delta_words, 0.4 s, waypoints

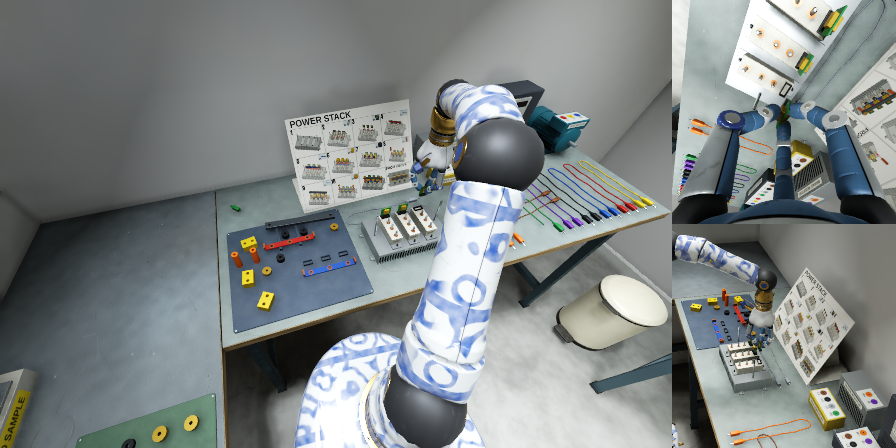R 253 526 593, 0 100 0, -31 0 95, 12, tips 0 -13 146, 12 7 146, -13 7 146. Base. Camera 690, 0 76 65, 100 0 0

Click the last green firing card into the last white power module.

R down 42 tipaway 0 close 12t500508496i488493493m512493493 B500500500
